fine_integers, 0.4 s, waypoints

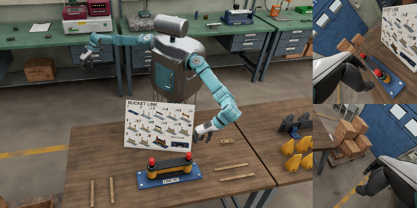R 521 -423 272, 0 0 -100, 99 -14 0, 26, tips 15 19 124, 15 75 125, 6 44 74. L 453 605 270, 0 0 -100, -79 61 0, 25, tips 15 -19 124, 16 -74 125, 6 -43 74. Base. Camera 1148 1029 1118, -53 -58 -62, -75 67 2
52121,-42341,27211,-23754,-20550,-5,2567,1461,1863,12413,1487,7496,12540,647,4365,7419,45264,60453,27012,13866,-28172,-72,2492,1536,-1894,12436,1561,-7440,12546,639,-4333,7390,0,0,0

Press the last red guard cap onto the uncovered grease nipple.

52115,-42339,27219,-23753,-20551,-5,2614,1456,1901,12415,1485,7485,12537,646,4370,7436,45152,60547,27112,13873,-28149,-102,2519,1519,-1895,12435,1563,-7442,12544,640,-4335,7403,9,-6,1
